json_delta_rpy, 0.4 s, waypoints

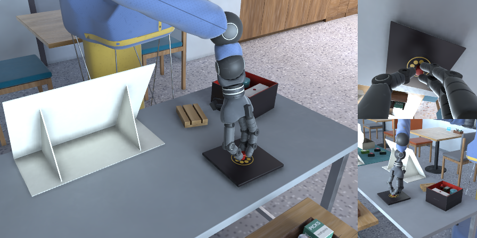R 902 -279 41, 25 1 -97, -3 100 1, 6, tips 0 -15 175, 15 16 177, -15 13 177. Camera 1361 -988 653, -61 60 -52, 70 71 0

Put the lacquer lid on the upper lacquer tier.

{"arm": {"position": {"x": -16.8, "y": 6.5, "z": 40.2}, "rotation": {"roll": 0.1, "pitch": 0.0, "yaw": 0.6}, "grip": 0.00, "thumb": {"thumb_x": 0.0, "thumb_y": 16.0, "thumb_z": -7.0}, "index": {"index_x": 0.0, "index_y": -13.1, "index_z": -4.9}, "middle": {"middle_x": 0.0, "middle_y": -12.1, "middle_z": -5.0}}}
